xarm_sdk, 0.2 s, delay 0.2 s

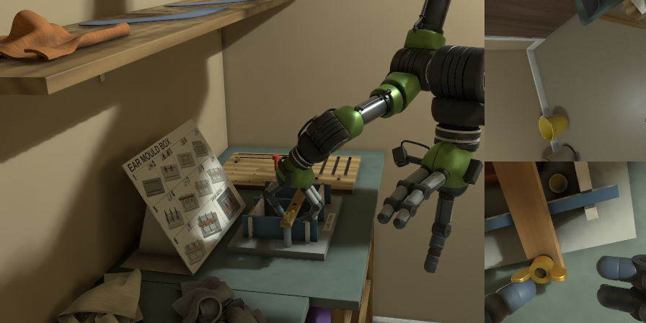R 603 -100 101, 6 -6 -100, -71 70 -9, 42, tips 0 -30 129, 12 30 131, -12 30 130. L 684 499 324, 66 30 -69, -63 -29 -72, 126, tips 0 75 145, 12 -74 147, -12 -74 147. Base. Camera 1128 1124 690, -30 -90 -31, -94 33 -5
right.set_servo_cartesian([603.5, -99.9, 101.1, -174.9, 0.1, -134.3])
right.set_gripper_position(285)
right.move_thumb(0.0, -29.5, 128.9)
right.move_index(11.5, 30.1, 131.0)
right.move_middle(-11.5, 29.7, 130.5)
left.set_servo_cartesian([684.2, 499.0, 323.5, -133.8, -0.1, -65.1])
left.set_gripper_position(850)
left.move_thumb(0.0, 75.2, 145.4)
left.move_index(11.5, -74.1, 146.5)
left.move_middle(-11.5, -74.1, 146.5)
base.move(0.0, 0.0, 0.0)

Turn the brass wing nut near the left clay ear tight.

right.set_servo_cartesian([571.4, -108.3, 100.6, -175.0, 0.0, -133.7])
right.set_gripper_position(301)
right.move_thumb(0.0, -32.3, 129.8)
right.move_index(11.5, 30.0, 131.1)
right.move_middle(-11.5, 30.4, 130.3)
left.set_servo_cartesian([683.4, 497.6, 324.8, -133.8, 0.0, -65.1])
base.move(0.1, -0.1, 0.0)
